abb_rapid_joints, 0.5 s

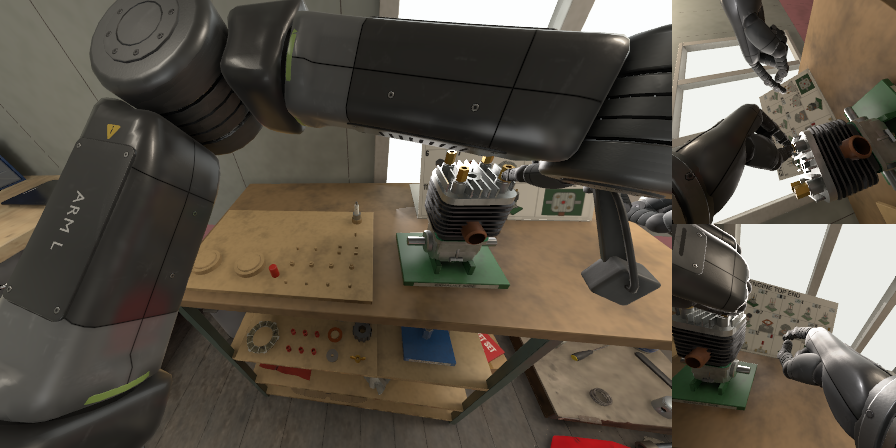R joints -18 117 38 122 -104 24 -110, 527 -194 179, 29 49 -82, 92 9 38, 0, tips 33 78 94, 29 110 121, 5 40 64, -10 38 59, -22 37 55. L joints 139 7 -98 99 63 -75 24, 537 -67 239, 70 45 -56, -54 84 0, 0, tips 16 -40 123, 17 -51 125, 7 -45 63, -10 -43 56, -22 -42 51. Torso joints 169. Base. Head 25 30. Camera 167 35 409, 68 37 -64, 41 -91 -8
T_ROB_R: MoveAbsJ [-17.7,117.3,37.9,121.5,-104.0,24.0,-110.1], vmax, fine, tool0;
T_ROB_R: g_MoveTo 0.0;
T_ROB_R: Set_thumb [32.6,77.8,94.4];
T_ROB_R: Set_index [29.2,109.7,121.1];
T_ROB_R: Set_middle [5.3,39.8,64.4];
T_ROB_R: Set_ring [-9.8,38.0,58.8];
T_ROB_R: Set_little [-21.9,37.1,54.9];
T_ROB_L: MoveAbsJ [139.2,6.8,-98.2,99.4,63.0,-75.1,24.0], vmax, fine, tool0;
T_ROB_L: g_MoveTo 0.0;
T_ROB_L: Set_thumb [16.1,-40.3,123.2];
T_ROB_L: Set_index [16.8,-50.5,125.1];
T_ROB_L: Set_middle [6.6,-44.8,62.7];
T_ROB_L: Set_ring [-9.9,-42.7,55.7];
T_ROB_L: Set_little [-21.6,-41.7,51.0];
Set_torso [169.1];
Set_base [0.0,0.0,0.0];
Set_head [25.0,30.1];

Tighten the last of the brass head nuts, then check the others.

T_ROB_R: MoveAbsJ [-17.6,117.2,37.9,121.6,-103.9,24.0,-110.2], vmax, fine, tool0;
T_ROB_R: Set_thumb [32.5,78.4,94.1];
T_ROB_R: Set_index [29.2,109.5,121.2];
T_ROB_R: Set_middle [5.4,39.8,64.3];
T_ROB_R: Set_ring [-9.9,37.3,58.8];
T_ROB_R: Set_little [-21.5,37.2,55.2];
T_ROB_L: MoveAbsJ [140.7,0.9,-99.9,93.8,65.8,-82.1,28.9], vmax, fine, tool0;
T_ROB_L: g_MoveTo 15.1;
T_ROB_L: Set_thumb [15.0,-25.0,124.0];
T_ROB_L: Set_index [14.7,-68.9,124.7];
T_ROB_L: Set_middle [6.6,-43.5,73.1];
T_ROB_L: Set_ring [-9.8,-40.3,64.1];
T_ROB_L: Set_little [-21.4,-39.5,56.8];
Set_base [0.0,-0.1,0.0];
